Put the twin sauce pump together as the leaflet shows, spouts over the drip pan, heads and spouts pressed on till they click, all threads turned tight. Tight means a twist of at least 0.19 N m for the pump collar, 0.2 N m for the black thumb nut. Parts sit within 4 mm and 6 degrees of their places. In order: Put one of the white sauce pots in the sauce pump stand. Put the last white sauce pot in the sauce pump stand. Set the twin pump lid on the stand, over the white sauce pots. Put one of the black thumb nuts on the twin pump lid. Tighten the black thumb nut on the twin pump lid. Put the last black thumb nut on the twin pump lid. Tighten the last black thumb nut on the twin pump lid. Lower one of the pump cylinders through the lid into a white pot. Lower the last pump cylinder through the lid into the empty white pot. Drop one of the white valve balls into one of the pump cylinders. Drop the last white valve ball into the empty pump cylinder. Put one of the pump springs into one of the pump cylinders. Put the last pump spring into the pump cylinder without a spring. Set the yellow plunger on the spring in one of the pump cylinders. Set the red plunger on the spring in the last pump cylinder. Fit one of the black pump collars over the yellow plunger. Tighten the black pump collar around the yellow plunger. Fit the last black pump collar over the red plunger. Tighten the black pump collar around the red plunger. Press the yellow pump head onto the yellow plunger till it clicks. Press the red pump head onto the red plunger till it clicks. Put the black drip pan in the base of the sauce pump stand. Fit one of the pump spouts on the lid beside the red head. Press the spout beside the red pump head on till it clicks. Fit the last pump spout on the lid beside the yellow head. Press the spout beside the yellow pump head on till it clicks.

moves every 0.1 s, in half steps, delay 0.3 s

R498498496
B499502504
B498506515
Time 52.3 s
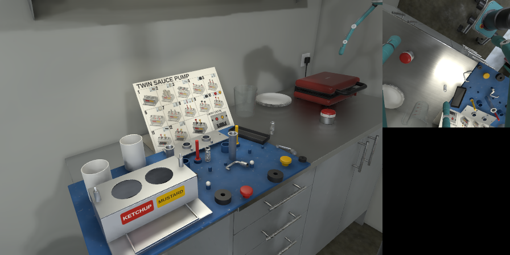C526 R649541459500600500415500447175t500404700i583548700m417548700e728458419

B496511530
B493516543
B491521555
B490524564
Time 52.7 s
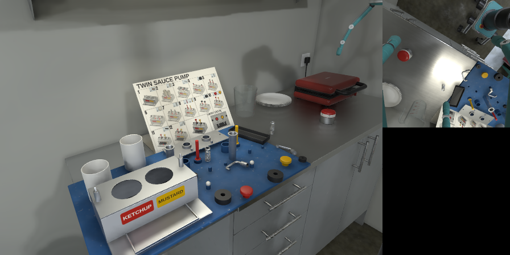C526 R645541459500600500417499444175t500404700i583548700m417548700e725458420

B489526569
B488526571
B488525570
B489523565
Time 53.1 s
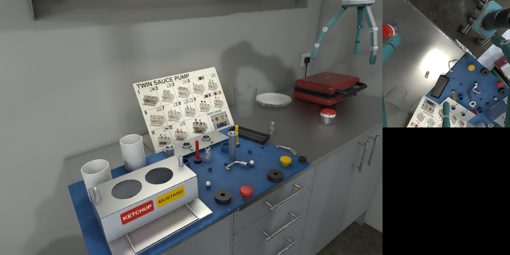C526 R619541452500600500428500430175t500404700i583548700m417548700e706457428

B490521558
B492517547
B495513534
B497507520
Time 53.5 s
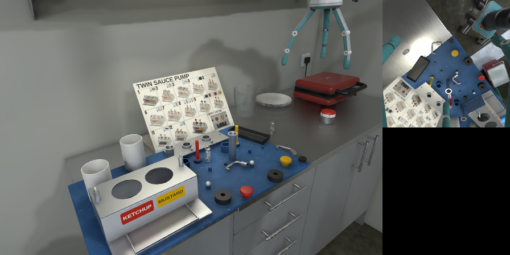C526 R590541439500600500444500417175t500404700i583548700m417548700e681458434

B499503510
B502503511
B504507523
B505512538
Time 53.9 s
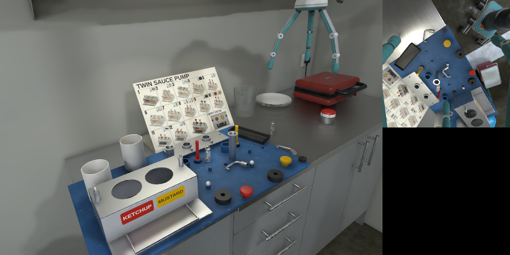C526 R579541431500600500452500412175t500404700i583548700m417548700e668459435

B507516550
B508519560
B509521567
B509521571
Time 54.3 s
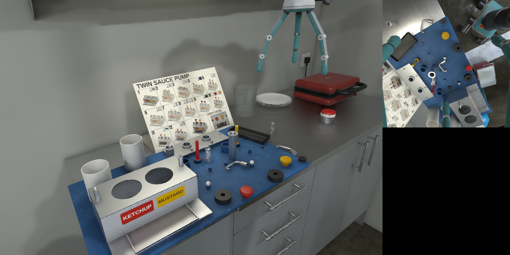C526 R567541428500600499460499409175t500404700i583548700m417548700e657458437

B510520571
B509519569
B508518563
B507516554
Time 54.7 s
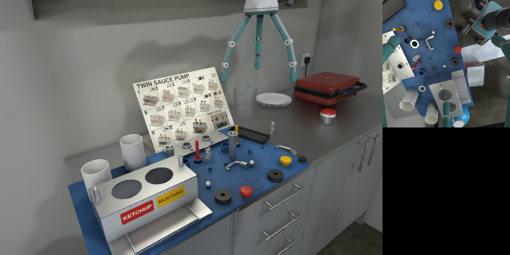C526 R537541408501600500479500402175t500404700i583548700m417548700e624457437

B506512543
B504508530
B502504515
hold
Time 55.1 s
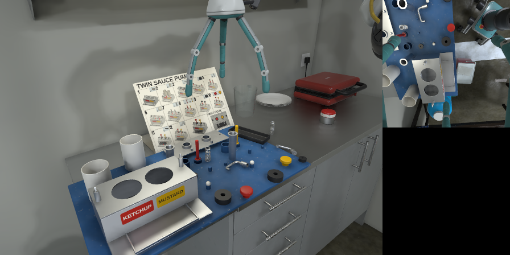C526 R515541389501600500497500400175t500404700i583548700m417548700e594458433

hold
hold
hold
hold
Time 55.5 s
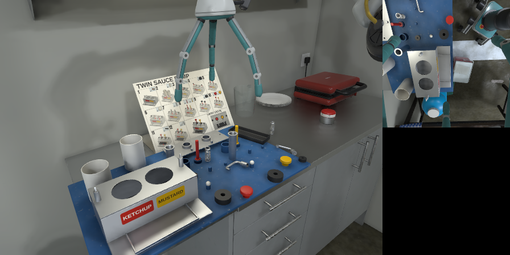C526 R511541384500600500502500400175t500404700i583548700m417548700e586459431

hold
hold
hold
hold
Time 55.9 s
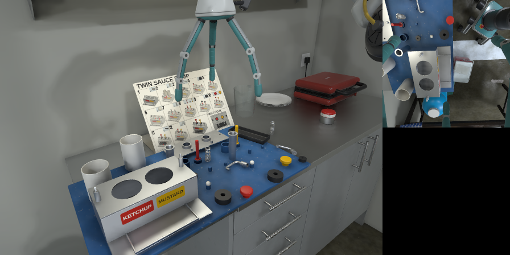C526 R511541385500600500501500400175t500404700i583548700m417548700e586458431

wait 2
R501498502
R498496510499502503500
R494496519497506504500
R492496529496508504500
R489496537495510507500e522548527
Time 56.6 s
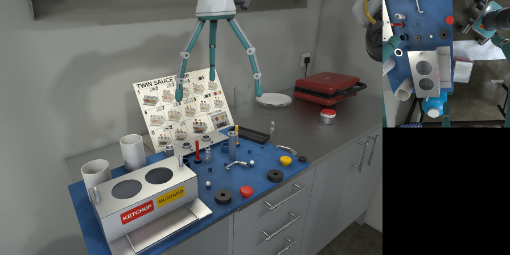C526 R511541385500600500501500400175t500404700i583548700m417548700e586458431

R487498545495510507500e525558532
R485502550493510508500e525564532
R485506555492512506500e522568531
R481510556492512506500e519576533
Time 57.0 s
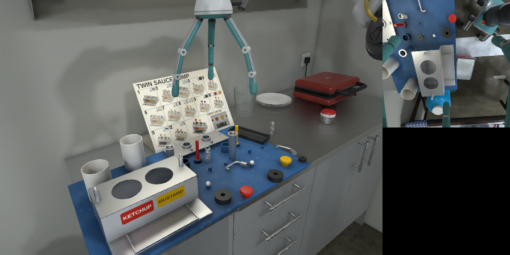C526 R509541390497600497497497400175t500404700i583548700m417548700e589463434

R479516557492512506500e512582532
R476524555489510505500e506586530
R473530549491508504500e495588527
R468536543490506503500e485588523
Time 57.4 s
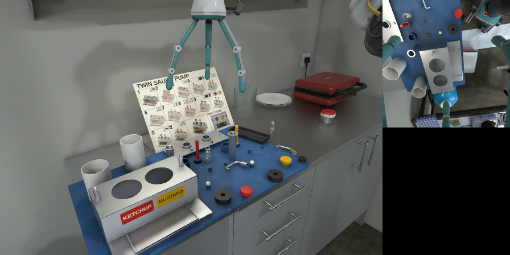C526 R505542400492599492490491401175t500404700i583548700m417548700e593475439

R463540534492504502500e471588519
R457542526493502499500e461586515
R453542517495500498500e449576510
R448542508496496497500e442566504
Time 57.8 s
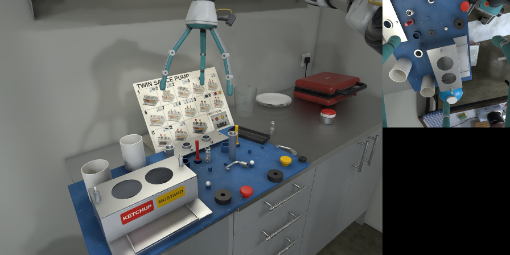C526 R500548410489598485485484402175t500404700i583548700m417548700e592491445

R444538499498494496500e435560499
R440534492500492496500
R439528486504492496500
R439520481507490496500e420532486
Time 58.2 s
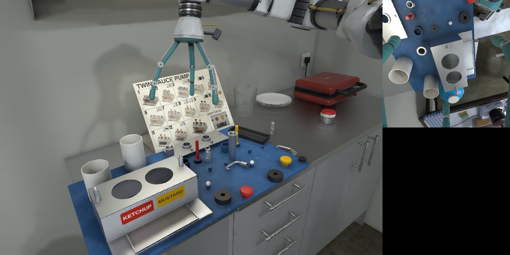C526 R491556414490598480485479403175t500404700i583548700m417548700e583506447

R441510480509490496500
R443500479512488496500e427484483
R445496478513488496500e430474481
R449490483514490497500e439468481
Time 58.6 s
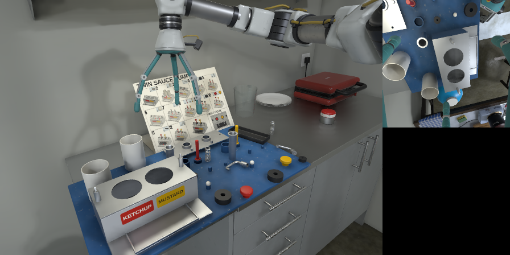C526 R480562412494598481490480403175t500404700i583548700m417548700e567517445

R454484483515492499500e440476478
R460482487515494499500e448482481
R465480488515494499500e454484480
R473480491513494498500
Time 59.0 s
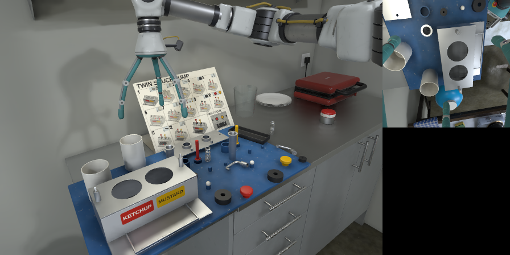C526 R469562410498599487496487401175t500404700i583548700m417548700e554514441

R480482492511496499500e474486484
R487484496507498501500e482488491
R493488495e490488494
R498492496503500501500
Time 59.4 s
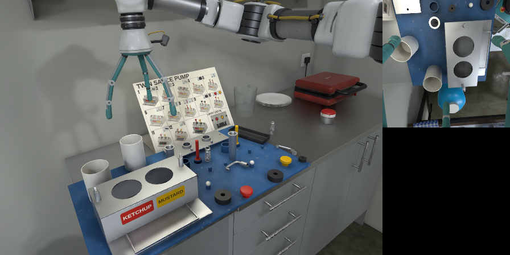C526 R462559408500600496500496400175t500404700i583548700m417548700e544510437

hold
hold
hold
hold
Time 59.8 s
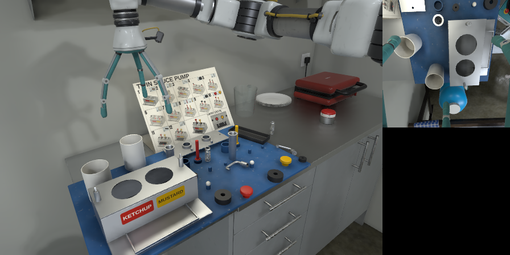C526 R460558408500600500501500400175t500404700i583548700m417548700e542508436

hold
hold
R504496496
R506494495
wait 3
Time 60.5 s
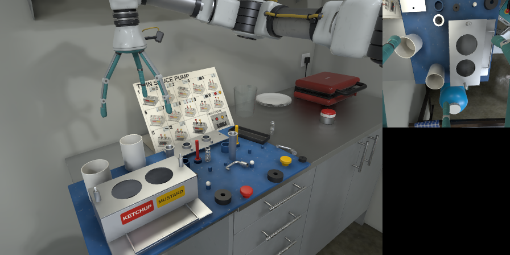C526 R460558408500600500501500400175t500404700i583548700m417548700e542508436

R494512510t500503500i498499500m502499500
R484530526500498500500t500508500i493496500m507496500
R471552546t500512500i490494500m510494500
R462568559500498500500t500511500i490495500m510495500
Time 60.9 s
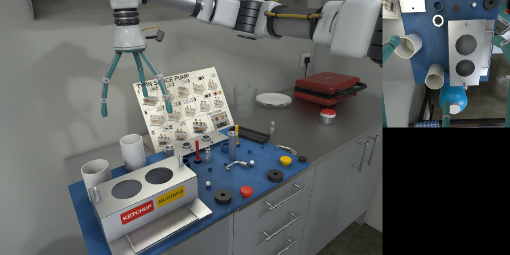C526 R460557408500600500501500400175t500404700i583548700m417548700e542508436

R458580568t500511500i490495500m510495500
R453586572501498502500t500511500i491495500m509495500
R452588575t500511500i491494500m509494500
R452586575503496501500t500511500i491494500m509494500
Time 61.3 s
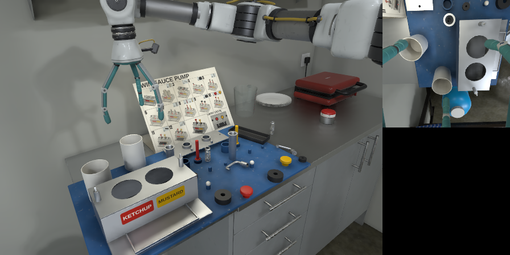C526 R455568417501600499502499400150t500419700i571541700m429541700e541510435

R456582569t500511500i491494500m509494500
R461574562t500511500i490495500m510495500
R473560545t500504500i495497500m505497500
R485542528502500504500t500516499i480489499m520489499
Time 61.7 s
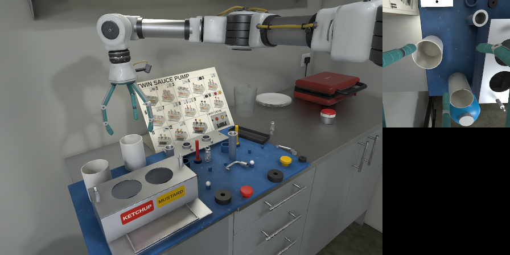C526 R446584431501600499504499400121t500434700i558533700m442534700e536515432

R495524512t500501500i498499500m502499500
hold
hold
hold
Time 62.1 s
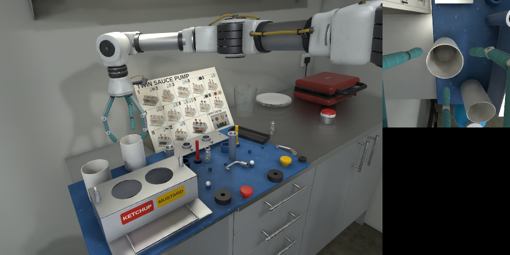C526 R440595440501600500504500400086t500449699i542524699m458524699e529519428

R503496496
hold
hold
hold
R503494496
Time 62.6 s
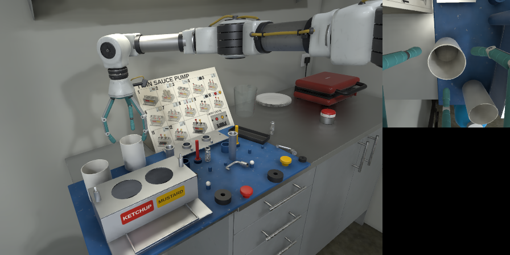C526 R440596440500600500504500400101t500442700i549529700m451529700e529520428

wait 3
R504506496
R504514494
R504526496
R503530496
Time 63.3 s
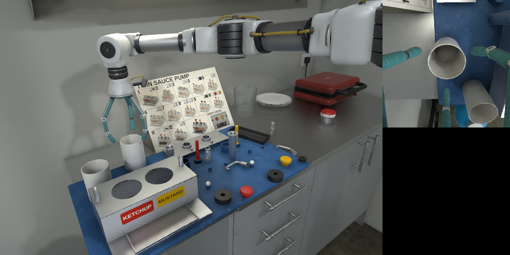C526 R440596440500600500504500400101t500442700i549529700m451529700e529520427

R503526496
R503518496
hold
hold
